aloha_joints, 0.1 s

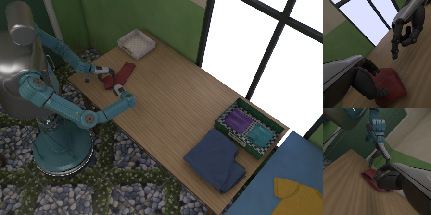R joints 50 30 -53 64 115 -70 -90, 482 -103 59, -5 44 -90, -10 89 44, 0, tips 33 78 94, 29 110 122, 6 40 64. L joints 34 17 -67 110 -16 -87 69, 455 32 66, 25 1 -97, -97 -3 -25, 52, tips 15 -13 124, 21 -80 125, 4 -80 125. Torso joints 322. Base. Camera 304 -1265 1538, 22 53 -82, 94 -35 3
[0.601, 0.289, -1.171, 1.925, -0.280, -1.527, 1.212, 0.54, 0.015, -0.013, 0.124, 0.021, -0.080, 0.125, 0.004, -0.080, 0.125, 0.865, 0.523, -0.922, 1.123, 2.013, -1.216, -1.578, 0.00, 0.033, 0.078, 0.094, 0.029, 0.110, 0.122, 0.006, 0.040, 0.064, 0.322, 0.000, 0.000, 0.000]

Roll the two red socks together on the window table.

[0.562, 0.355, -1.221, 1.971, -0.362, -1.437, 1.238, 0.57, 0.015, -0.012, 0.124, 0.021, -0.082, 0.125, 0.004, -0.081, 0.125, 0.865, 0.523, -0.922, 1.123, 2.013, -1.216, -1.578, 0.00, 0.033, 0.078, 0.094, 0.029, 0.110, 0.122, 0.006, 0.040, 0.063, 0.322, 0.000, 0.000, 0.000]
